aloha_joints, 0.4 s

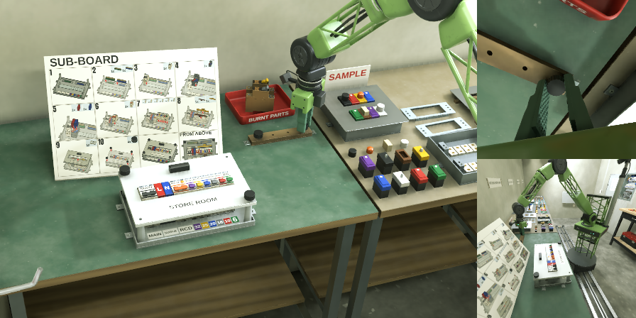R joints 20 43 95 0 42 -23, 853 -286 17, 0 0 -100, 5 -100 0, 23. Torso joints 566. Base. Camera 176 1213 1165, 40 -68 -61, -84 -54 5
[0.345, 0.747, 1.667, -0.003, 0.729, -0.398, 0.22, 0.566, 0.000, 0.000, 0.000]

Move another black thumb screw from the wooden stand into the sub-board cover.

[0.342, 0.716, 1.651, -0.003, 0.776, -0.540, 0.09, 0.566, 0.000, 0.000, 0.000]
